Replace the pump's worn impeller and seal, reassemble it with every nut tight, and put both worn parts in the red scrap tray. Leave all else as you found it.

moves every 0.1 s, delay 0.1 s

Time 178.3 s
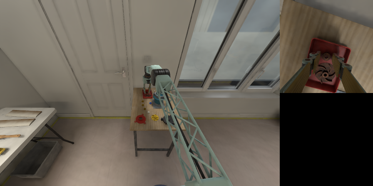C538 R523696514500600500599500517044e534578401

R500458490502521500500
R499467482503525500500
R497480474503525499500
R496492467503524499500
R496495464503523499500
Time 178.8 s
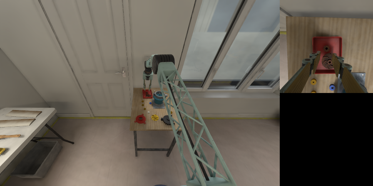C538 R523679508501600505599500483044e533550395

R496495459503524498500
R494497454503527498500
R494500451503528497500
R495500452502528496500
R494500454501528496500
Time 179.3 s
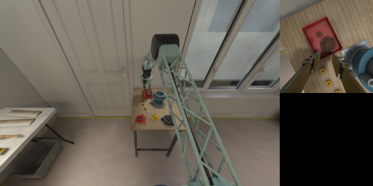C538 R520678486507599512581502441044e528523382

R495502456501528495500
R501509460501528495500
R507518467500529494500
R513526477499525494500
R515528490499518494500
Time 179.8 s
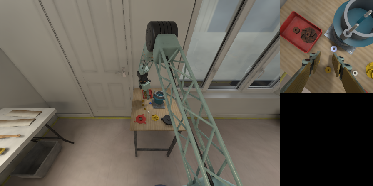C538 R520681464520597511542502409044e520514375

R514522498500511496500
R508512501
hold
hold
R500501500
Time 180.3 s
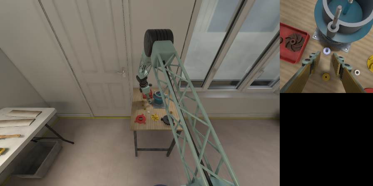C538 R525690462526596507525500403044e519520379

hold
R501501500
R505505502
R509510503
R512513503
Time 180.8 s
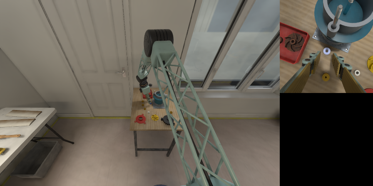C538 R525690462526596507525500403044e520521379

R511512502
R508510502
R505509501
R503509501
R502508500
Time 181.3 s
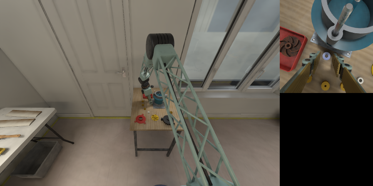C538 R530696463526596507525500403044e522525382

R501505500
hold
R500501500
R500501500500500500479
hold
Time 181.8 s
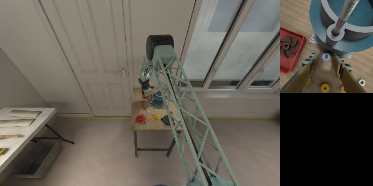C538 R531698463526596507525500403044e522526383

hold
hold
hold
hold
R499500500
R495500499500500500494
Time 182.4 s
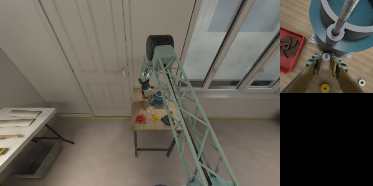C538 R531698463526596507525500403027e522526383

R489500497
R484500496
R482500495
R483500496
R486500496500500500511
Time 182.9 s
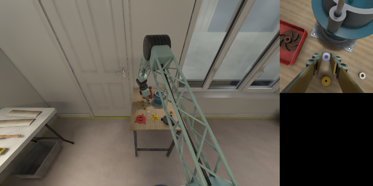C538 R524698461527596507525500403027e518526382

R492500498
hold
hold
R500501500499500501500
R501501500497500508500
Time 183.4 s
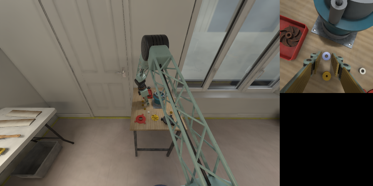C538 R521698461527596507525500403038e516526381

R502502500496500515500
R505502501495500519500
R503502501495500518482
R502501502497500513500
hold
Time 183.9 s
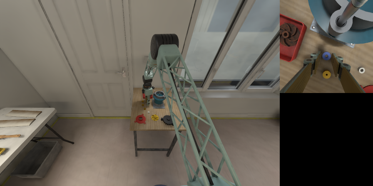C538 R522699461503600500525499403038e528526383

hold
hold
hold
hold
R500500500500500500490
hold
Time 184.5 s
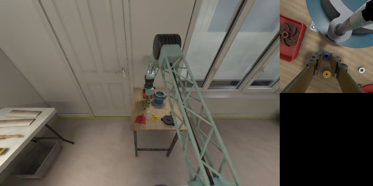C538 R522699461500600500525500403027e532526384

hold
hold
hold
hold
R500484499
R500465500
